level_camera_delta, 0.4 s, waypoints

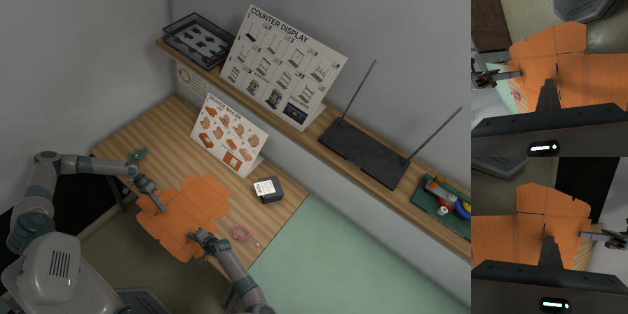R -60 1470 542, -54 70 46, -54 -71 45, 0. L -204 1463 669, 56 70 -44, -54 71 45, 0. Base. Camera 2308, 9 82 57, 99 -11 0

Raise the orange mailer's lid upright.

R472495467499499500501 L511450600505486486501 B500500500
